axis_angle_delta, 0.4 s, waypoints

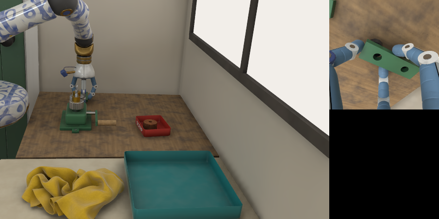R 423 233 26, 1 0 -100, -1 100 0, 45, tips 0 -43 146, 22 11 146, -21 11 146. Base. Camera 444 -1360 586, 19 92 -35, 98 -17 8

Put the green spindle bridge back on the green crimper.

position: -0.2 -2.0 7.6; gripper: 3.0; thumb: 0.0 0.9 -0.2; index: -1.4 -0.7 -0.6; middle: 1.4 -0.6 -0.6
base: 0.0 0.0 0.0
